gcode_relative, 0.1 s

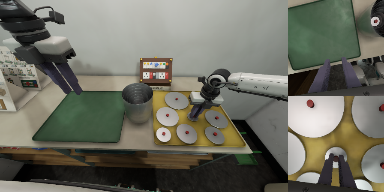R 481 -248 26, 0 0 -100, 0 -100 0, 14. L 380 290 269, 0 0 -100, 0 -100 0, 32. Base. Head 6 46. Camera 150 8 503, 69 7 -72, 10 -100 0

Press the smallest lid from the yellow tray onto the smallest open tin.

T1 G91 G1 X0.0 Y0.0 Z0.0 A0.0 B0.0 C0.0 S0.2
